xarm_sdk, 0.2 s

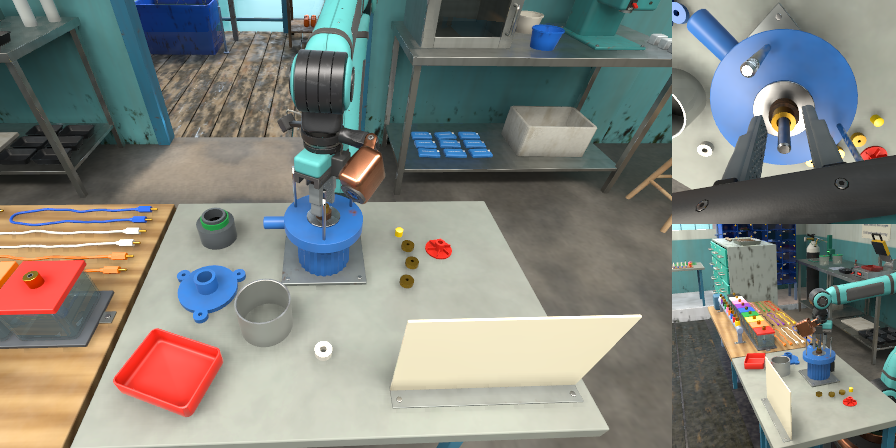R 388 -53 156, 0 0 -100, -87 50 0, 35. Camera 927 -60 582, -75 4 -66, 4 100 2
arm.set_servo_cartesian([387.9, -53.1, 155.9, 179.8, -0.1, -119.8])
arm.set_gripper_position(268)

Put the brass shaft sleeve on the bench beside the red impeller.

arm.set_servo_cartesian([387.9, -53.3, 150.9, 179.9, 0.0, -119.8])
